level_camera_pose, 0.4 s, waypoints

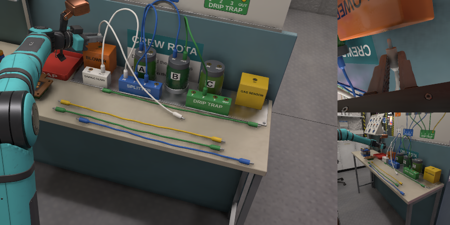R -220 709 1198, 74 24 62, -64 0 77, 14. Camera 860, 5 67 74, 100 -7 0
R445677549574524562436500577014

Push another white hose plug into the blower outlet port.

R445680549574525562436500577000
